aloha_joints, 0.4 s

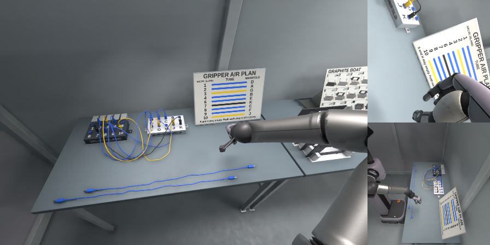R joints 139 45 14 114 51 38 -106, 516 -272 147, 3 -31 -95, 100 9 0, 11, tips 13 23 105, 13 56 105, 6 37 62, -8 34 55. Torso joints 825. Base. Camera 131 -10 679, 69 -7 -72, -11 -99 0
[2.418, 0.785, 0.248, 1.996, 0.890, 0.664, -1.856, 0.14, 0.013, 0.023, 0.105, 0.013, 0.056, 0.105, 0.006, 0.037, 0.062, -0.008, 0.034, 0.055, 0.825, 0.000, 0.000, 0.000]

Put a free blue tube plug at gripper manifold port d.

[2.588, 1.081, -0.041, 2.127, 0.569, 0.721, -1.859, 0.14, 0.013, 0.023, 0.104, 0.012, 0.057, 0.105, 0.005, 0.037, 0.062, -0.008, 0.034, 0.056, 0.825, 0.000, 0.000, 0.000]
